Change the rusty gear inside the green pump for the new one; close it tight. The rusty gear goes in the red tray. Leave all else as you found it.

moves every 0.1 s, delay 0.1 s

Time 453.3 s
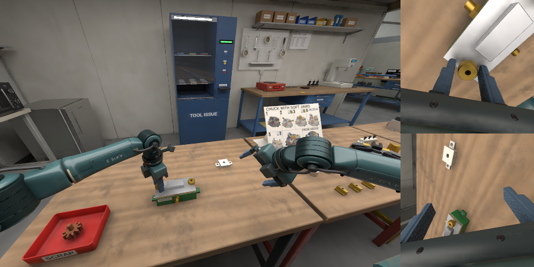C528 R550584342474577559562560449110e629546271 L459608344500600500572500430036e410554288

L500500500500445501500
L500500500500446500500
L501500500500446500500
L500500500499445500500
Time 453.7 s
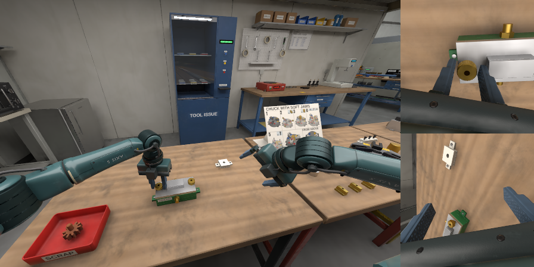C528 R550584342474577559562560449110e629546271 L460608344500600500600500504036e410555288

L500500500499445501500
L500500500500446501500
L500500500500446501500
L500500499500445500500
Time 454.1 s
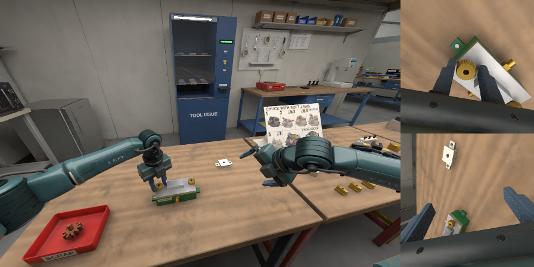C528 R550584342474577559562560449110e629546271 L460608344500600500565500576036e410557288

L500500500500445500500
L500500500499445501500
L500500500499446501500
L500500500500449501464
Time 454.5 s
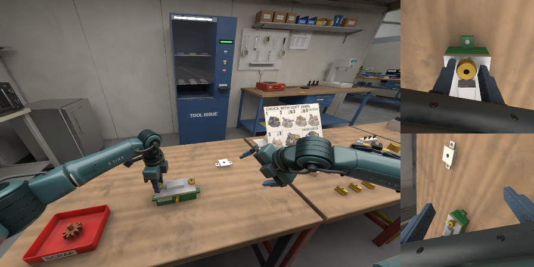C528 R550584342474577559562560449110e629546271 L460608344500600500489500599036e411558288

L500500500500465500500
L500500500500483500500
hold
L500500500500499500500
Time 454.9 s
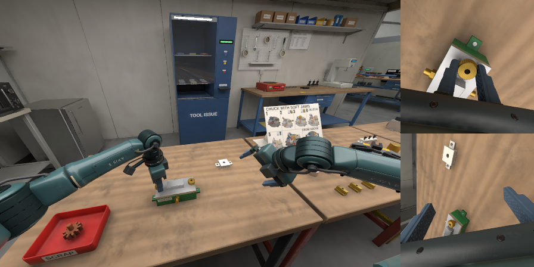C528 R550584342474577559562560449110e629546271 L460608344500600500448500586029e411560288

hold
hold
L500500500500523500500
L500500500500546499500
L500500501500555499500
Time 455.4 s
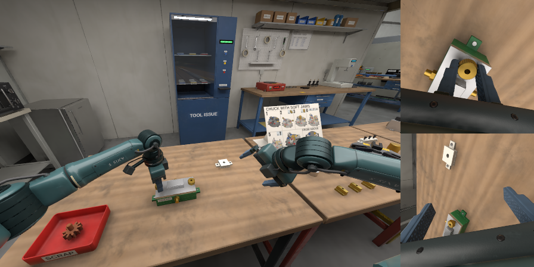C528 R550584342474577559562560449110e629546271 L460608344500600500459500591028e411559288

L499500501500555499500
L499500501500555499500
L499500501500556499500
L499500501501556499500
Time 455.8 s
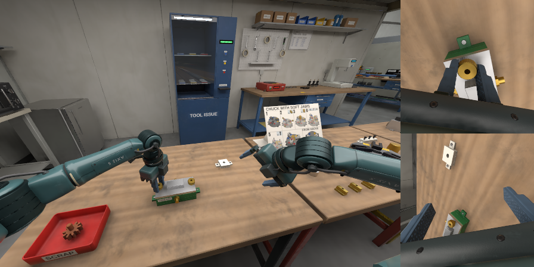C528 R550584342474577559562560449110e629546271 L460608344500600500539500592028e411557288

L500500501501555499500
L500500502501555499500
L500500502501556499500
L500500502501556499500
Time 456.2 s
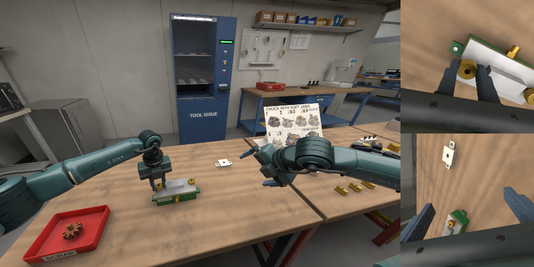C528 R550584342474577559562560449110e629546271 L460609344499600500594501533028e410556288

L500500502500556499500
L500500502500555498500
L500500502500555498500
L501500502500556498500
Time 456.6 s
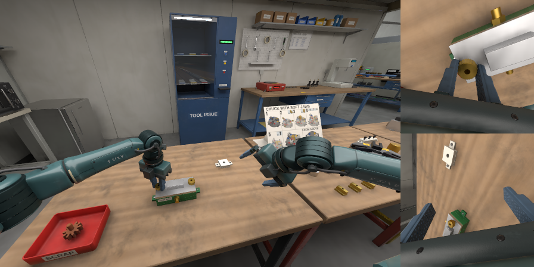C528 R550584342474577559562560449110e629546271 L459609344499600500588501452028e410554289

L501500502500556498500
L501500502500555498500
L501500501500555498500
L501500501500556498500
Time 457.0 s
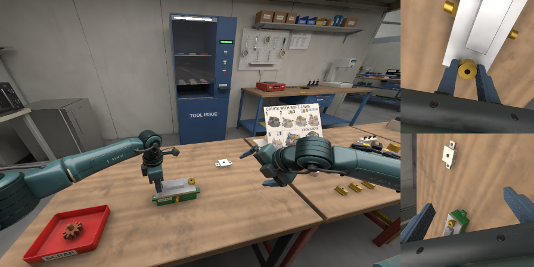C528 R550584342474577559562560449110e629546271 L459609344499600500524500403028e410553289

L501500501500556499500
L501500501500556499500
L501500501500556499500
L501500501500556499500
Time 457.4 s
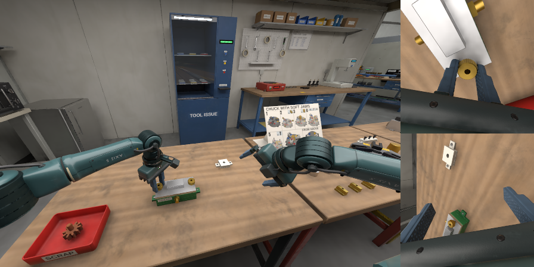C528 R550584342474577559562560449110e629546271 L459609344499600500445500417028e410552288

L501500500500555499500
L501500500500555499500
L501500500499556499500
L500500500499556499500
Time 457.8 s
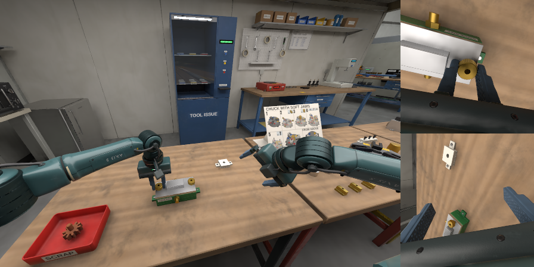C528 R550584342474577559562560449110e629546271 L459609344499600501401499484028e410551289

L500500500500552499500
L500500500500533499500
hold
hold
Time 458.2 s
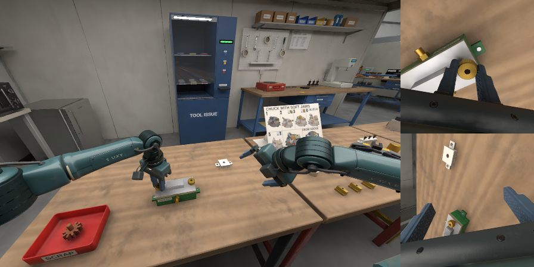C528 R550584342474577559562560449110e629546271 L460609344499600500414499551028e410551289

hold
L500500500499497499510
L500500500499491499508
L500500500500473499500
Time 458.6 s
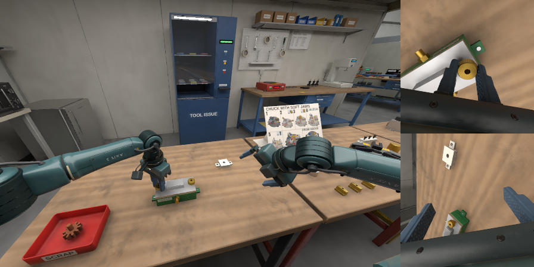C528 R550584342474577559562560449110e629546271 L460609344499600500414499551033e410551289

L500500500500455500500
L500500500500447500500
L500500500500446500500
L500500500500446501500
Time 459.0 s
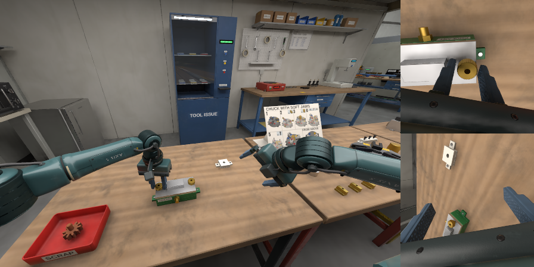C528 R550584342474577559562560449110e629546271 L460609344500600500400500497036e410551289

L500500500499446501500
L501500500499446500500
L500500500500445500500
L500500500500445501500
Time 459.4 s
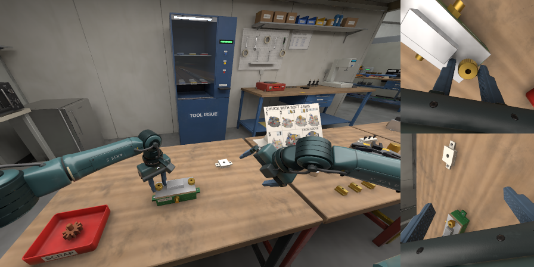C528 R550584342474577559562560449110e629546271 L460609344500600500433500425036e410552289

L500500500500446501500
L500500500500446500500
L500500500500445500500
L500500500500445501500
